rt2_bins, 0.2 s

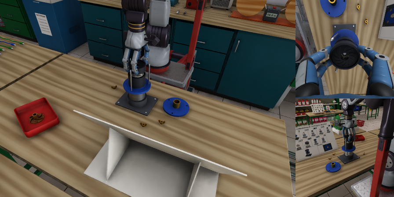R 670 59 204, 0 0 -100, 100 0 0, 60, tips 19 -38 146, 18 38 146, -18 38 146, -18 -38 146. Base. Camera 1255 375 611, -68 -30 -66, -43 90 3

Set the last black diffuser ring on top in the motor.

0 128 128 124 128 128 128 163 128 128 128 128 128 128 128 128 128 128 128 128 128 128 128
